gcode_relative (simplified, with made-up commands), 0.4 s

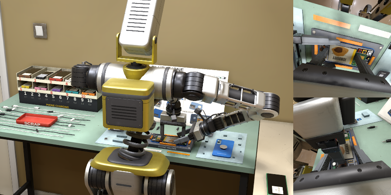R 290 -130 37, 0 89 -46, 100 0 0, 72. L 286 -104 35, 0 0 -100, 4 100 0, 84. Base. Camera -1453 -405 871, 91 22 -34, 24 -97 1

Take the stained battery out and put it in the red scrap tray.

T2 G91 G1 X0.1 Y0.0 Z-0.3 A0.0 B0.0 C0.0 S66.3
